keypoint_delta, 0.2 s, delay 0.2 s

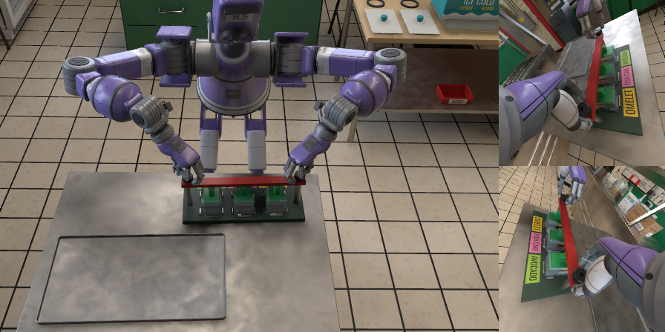R -147 1057 1034, 0 100 0, 86 0 -51, 43, tips 15 17 124, 23 76 125, 7 76 125, -10 40 66. L 172 1058 1050, 0 100 0, 82 0 57, 43, tips 15 -18 124, 23 -76 125, 6 -76 125, -10 -40 66. Base. Camera 2019, 2 70 71, 100 -3 0

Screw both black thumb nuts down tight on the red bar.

R501501501492500450505500548t500500500i500500500m500500500r500500500 L500500499458500524541500481t500500500i500499500m500500500r500500500 B500500500
